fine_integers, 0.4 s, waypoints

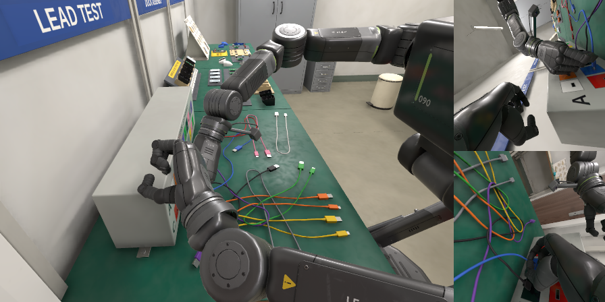R 645 51 33, 48 0 -88, 0 100 0, 0, tips 17 45 107, 19 55 108, 7 46 63, -10 43 56, -22 42 51. L 693 153 193, 91 -40 -13, 32 86 -41, 9, tips 18 -30 107, 18 -64 108, 6 -44 74, -10 -41 66, -21 -39 59. Base. Camera 569 463 431, -2 -83 -56, -100 4 -2
64460,5081,3264,6,26370,-55,0,1708,4519,10745,1860,5508,10844,667,4550,6256,-980,4326,5596,-2203,4199,5122,69271,15315,19335,-110,17380,-6209,947,1770,-2955,10653,1762,-6435,10773,597,-4370,7399,-962,-4051,6569,-2147,-3888,5916,0,0,0

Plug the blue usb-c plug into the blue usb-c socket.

65135,5451,3417,48,25518,-7,0,2424,7305,7824,2573,2635,8222,671,4454,6337,-991,4246,5607,-2170,4202,5124,69274,15307,19325,-101,17379,-6185,926,1771,-3018,10611,1753,-6346,10716,567,-4400,7425,-965,-4065,6523,-2126,-3881,5911,36,15,7
